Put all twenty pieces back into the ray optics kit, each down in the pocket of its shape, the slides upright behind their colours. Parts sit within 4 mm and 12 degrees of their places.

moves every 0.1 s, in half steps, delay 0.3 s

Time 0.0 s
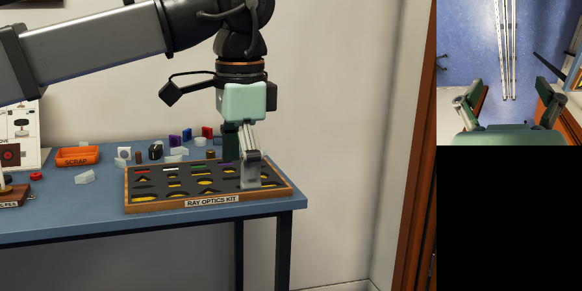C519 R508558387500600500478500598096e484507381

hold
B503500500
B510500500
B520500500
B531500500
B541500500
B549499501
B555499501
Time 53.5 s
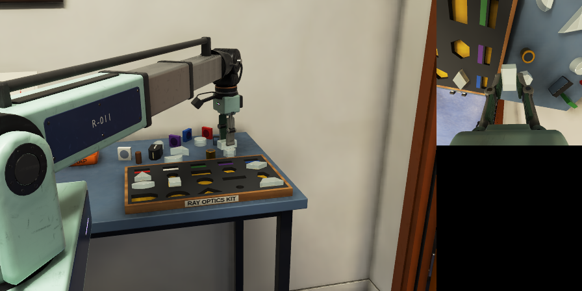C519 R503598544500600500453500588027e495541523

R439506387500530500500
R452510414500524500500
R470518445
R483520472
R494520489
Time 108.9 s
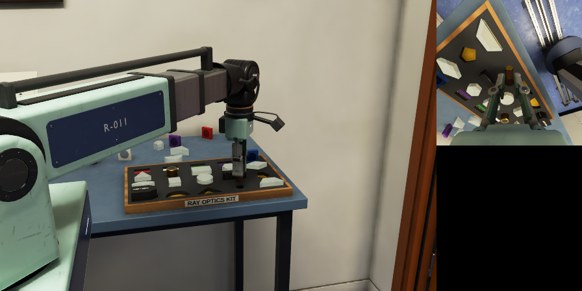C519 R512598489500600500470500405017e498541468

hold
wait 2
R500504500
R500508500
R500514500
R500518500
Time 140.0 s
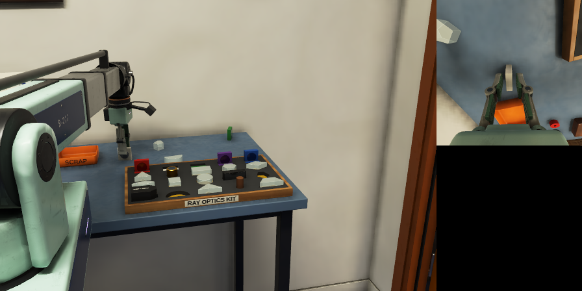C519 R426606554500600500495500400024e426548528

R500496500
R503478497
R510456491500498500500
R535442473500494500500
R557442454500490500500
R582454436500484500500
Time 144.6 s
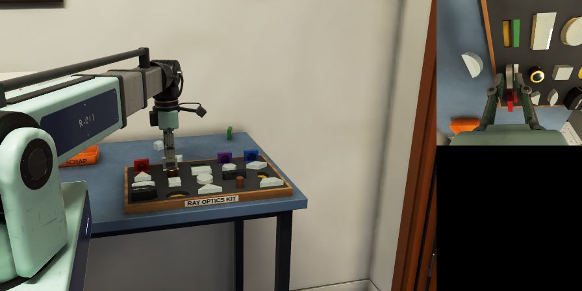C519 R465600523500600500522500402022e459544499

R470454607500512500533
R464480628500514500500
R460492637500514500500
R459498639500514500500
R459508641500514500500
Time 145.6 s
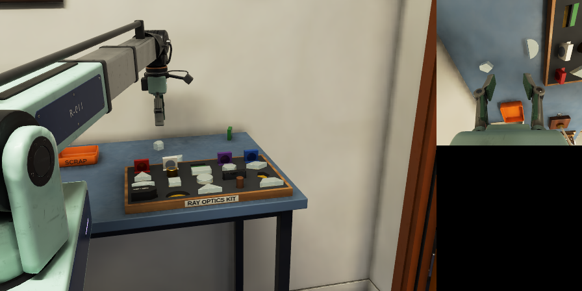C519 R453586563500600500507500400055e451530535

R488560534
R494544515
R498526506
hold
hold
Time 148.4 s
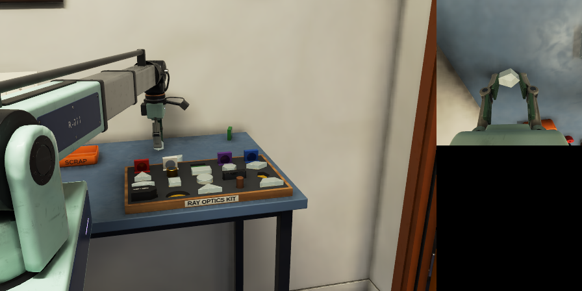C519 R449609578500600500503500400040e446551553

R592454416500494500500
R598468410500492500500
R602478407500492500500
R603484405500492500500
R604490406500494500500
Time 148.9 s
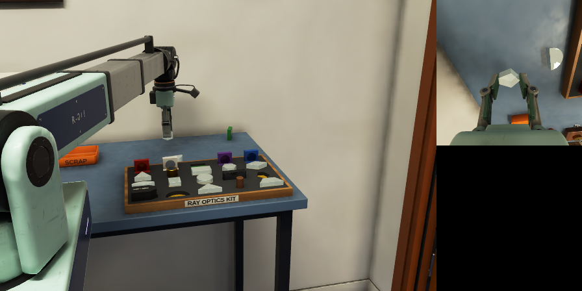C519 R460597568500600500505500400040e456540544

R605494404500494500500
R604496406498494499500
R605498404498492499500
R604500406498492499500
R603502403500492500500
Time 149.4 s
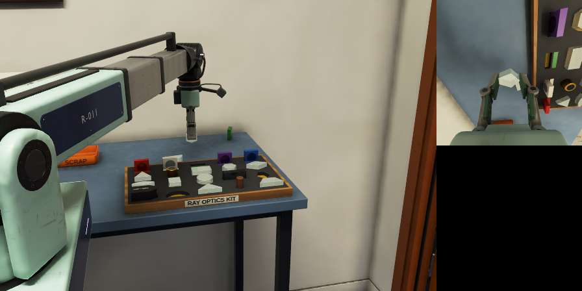C519 R480594550500600501510501401040e474538526

R603504403501492498500
R603504403
R604506406499494497500
R604510406498494499500
R601514409498492499500
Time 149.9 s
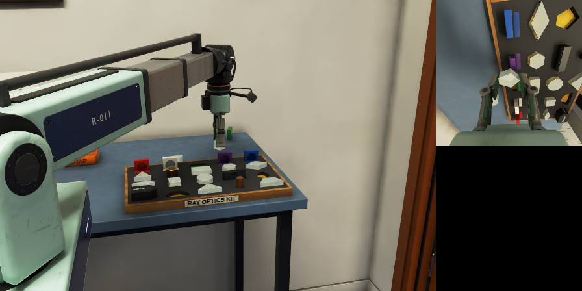C519 R501594531499600500515500401040e492538508

R589520417
R575524431500494500500
R551528454
R527530474
R511526489
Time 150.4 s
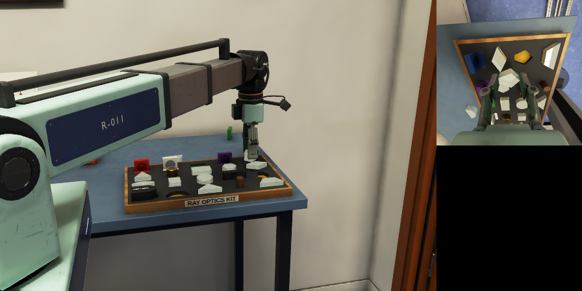C519 R522596513500600500520500402040e509539492

R503520497
hold
hold
hold
hold
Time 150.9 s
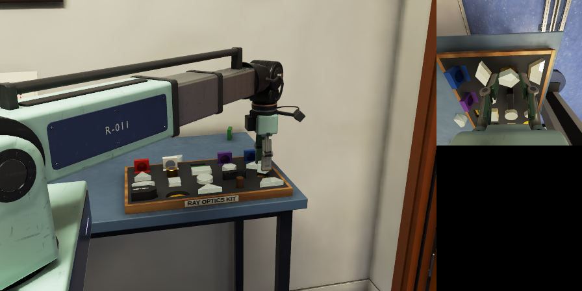C519 R528601507500600500521500402040e514544487

R500504500
R500510500
R500514500
R500518500
R500520500
R500522500
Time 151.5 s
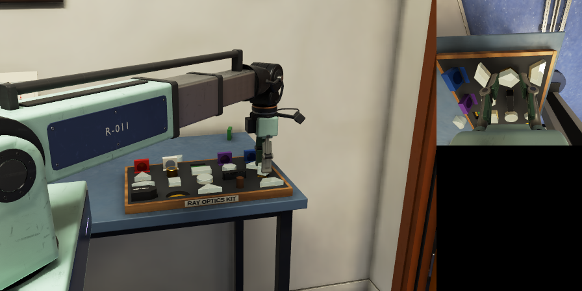C519 R528603507500600500521500402040e514545487

hold
hold
hold
hold
R500502500500500500510
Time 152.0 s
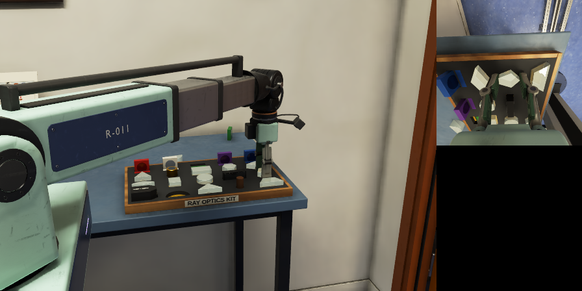C519 R528606507500600500521500402040e514548487

hold
hold
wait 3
R499484502
R499458502
R498432516500510500500
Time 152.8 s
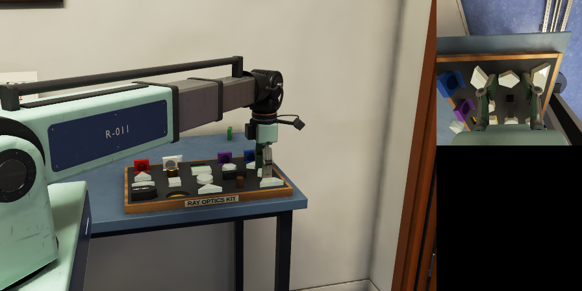C519 R528607507500600500521500402050e514549487

R493412540500524500500
R485418576500544500500
R478444610500564500500
R472472633500578500476
R470490645500586500500
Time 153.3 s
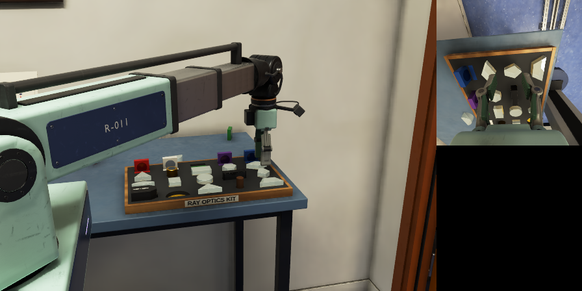C519 R527596511500600500514500401050e514541489

R468496651500588500500
R470498652500590500500
R469500653502590501500
R469502653502590501500
R468502651502590501500
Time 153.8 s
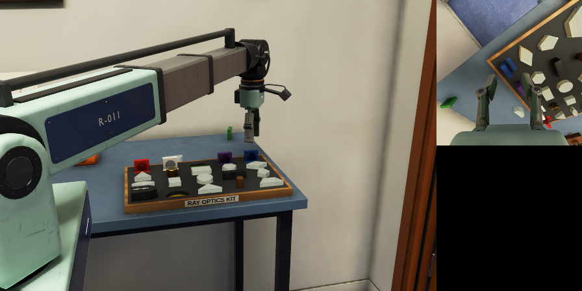C519 R522591537500600500462500408050e511535512

R468504651500590500500
R468506651500592500500
R467508653500592500500
R468512649502588501500
R471518641502584501500
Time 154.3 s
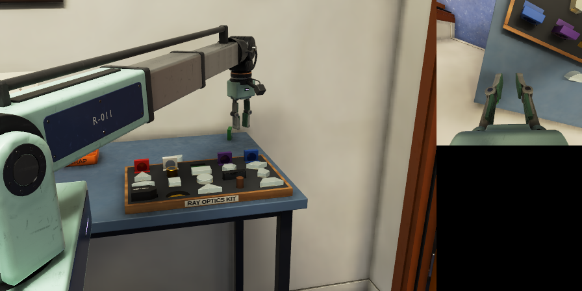C519 R515591567500600500415500447026e506535541

R475526621502574501500
R478530597500560500500
R486530568500542500500
R493526540
R496520520
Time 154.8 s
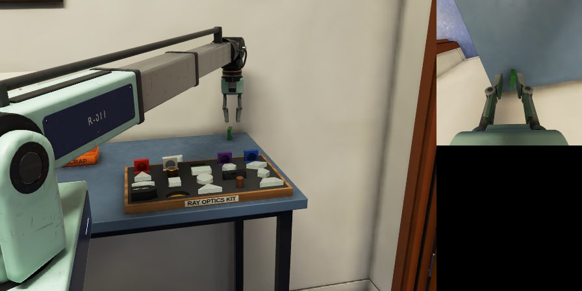C519 R509595595500600500400500501026e502537569

R497512507500504500500
hold
hold
hold
R500508500
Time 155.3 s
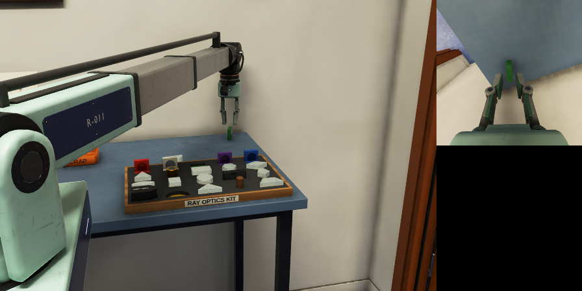C519 R508599602500600499401500516026e500542578

R500518500
R500532500
R500542500
R500538500
R500526500502500501474
R500514500
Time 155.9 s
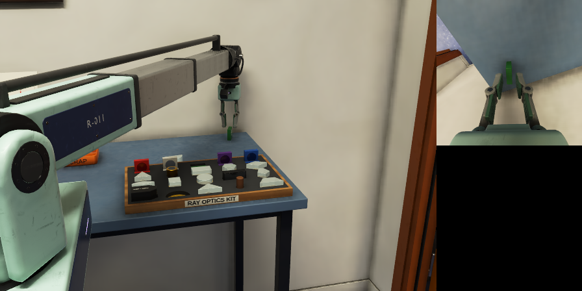C519 R508602602500600499401500516026e500544578

hold
hold
hold
hold
R500498500
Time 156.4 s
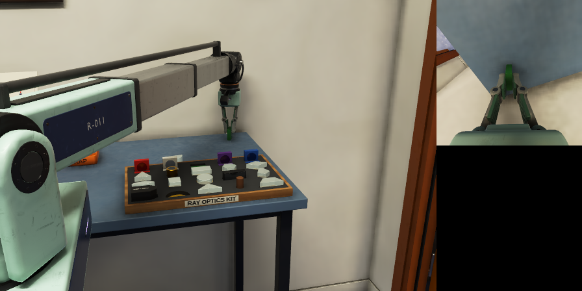C519 R508606602500600500401500516011e500548578

R499480493498504499500
R493458480500510500500
R481444449500524500500
R471444417500538500500
R463456388500550500500
R458468373500558500500
R457480366500562500500
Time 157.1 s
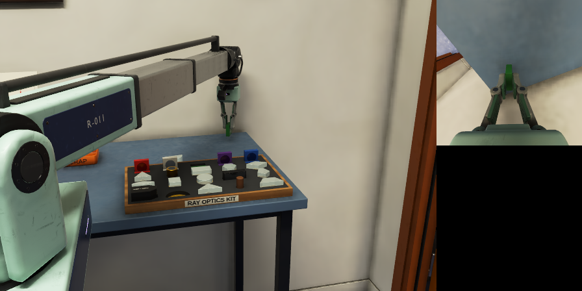C519 R506600597500600500403500523011e499544575

R455488364500564500500
R454494361498564499500
R454496361498564499500
R454498363500564500500
R454500363499564502500
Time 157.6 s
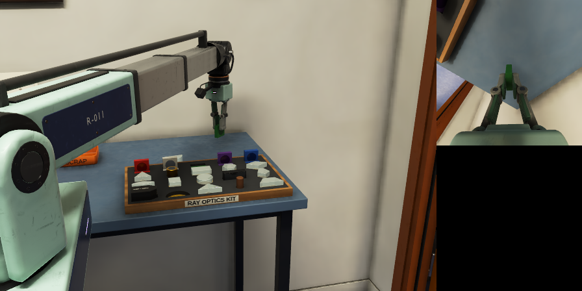C519 R498595572500600501420500559011e491538551

R454502361499564502500
R455504364499562502500
R459506376500556500500
R464508395500548500500
R475514428498534499500
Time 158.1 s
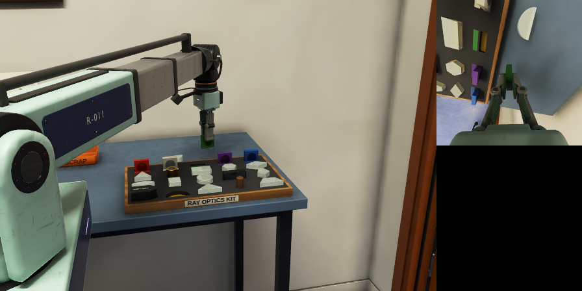C519 R489595545500600500453500588011e483538524

R486520460
R494520483
R498516495500504500500
R499510497
hold
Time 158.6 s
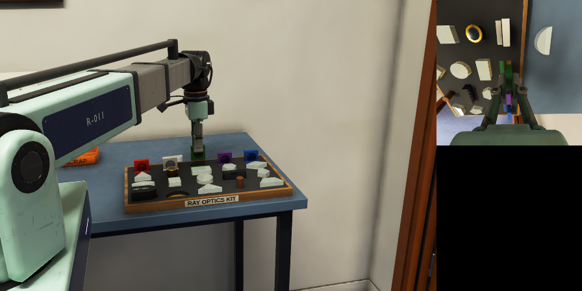C519 R484597528500600500477500597011e476540504

hold
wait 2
R500504500
R500508500500498500500
R500514500
R500518500
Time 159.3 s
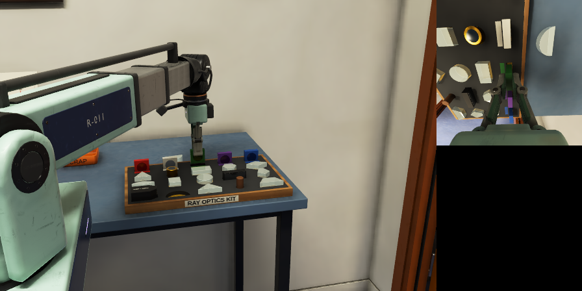C519 R484599527500600500479500598011e476542504

R500520500
R500520500
R500516500
hold
hold
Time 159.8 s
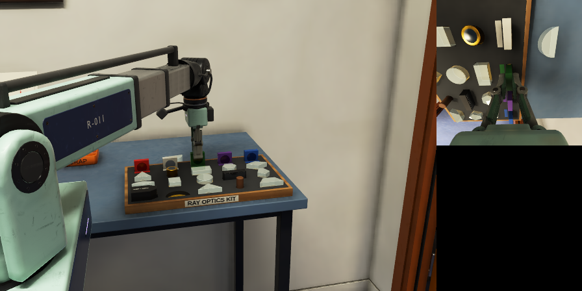C519 R484602527500600500478500598011e476544504

hold
R500504500500500500511
hold
hold
hold
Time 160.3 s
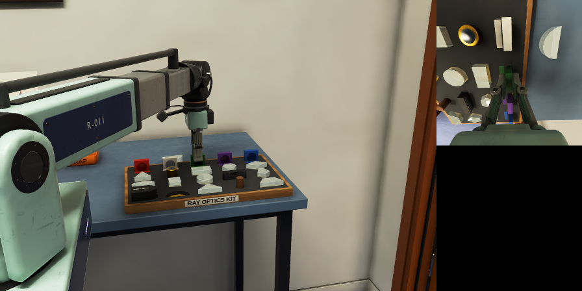C519 R484603527500600500478500598011e476546504

R500486500
R500464500
R493438508500498500500
R477418521500496500500
R454422540500492500500
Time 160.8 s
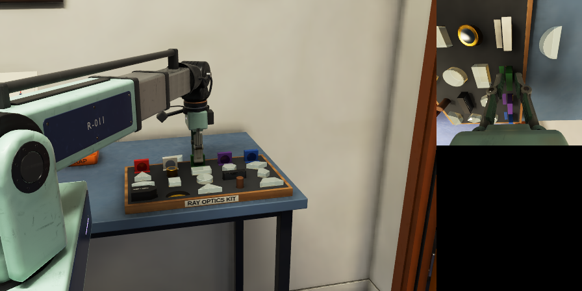C519 R484603527500600500478500598022e476546503

R431444561500488500500
R421480569499484502520
R420516571499484502500
R434542558500488500500
R455556538500492500500
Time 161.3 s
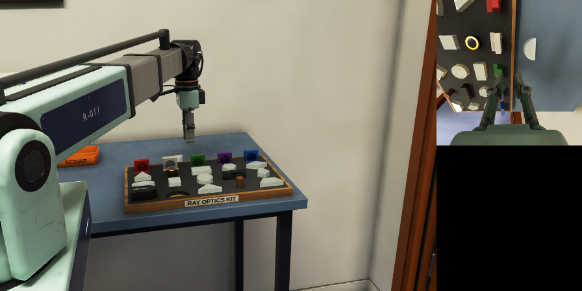C519 R476590534500600500473500596022e471534508

R474554522
R490540509
R496524505
hold
hold
